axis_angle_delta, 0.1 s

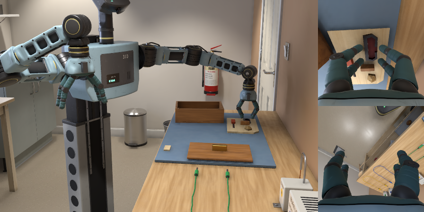R 364 -404 1134, 0 0 -100, 36 93 0, 112, tips 19 -66 131, 19 66 131, -19 66 131, -19 -66 131. L 447 585 875, 0 0 -100, 90 44 0, 34, tips 18 25 131, 19 -26 131, -19 -26 131, -19 25 131. Base. Camera 1220 -1093 1393, -61 75 -25, 78 63 -1

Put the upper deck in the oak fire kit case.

right position: 0.0 0.0 0.0; rotation: 0.98 -0.18 -0.03 0.1
left position: 0.3 -1.1 1.7; rotation: 0.00 0.01 -1.00 15.9; gripper: 2.8; thumb: 0.0 -0.3 0.0; index: 0.0 0.3 0.0; middle: 0.0 0.3 0.0; ring: 0.0 -0.3 0.0
base: 0.0 0.0 0.0
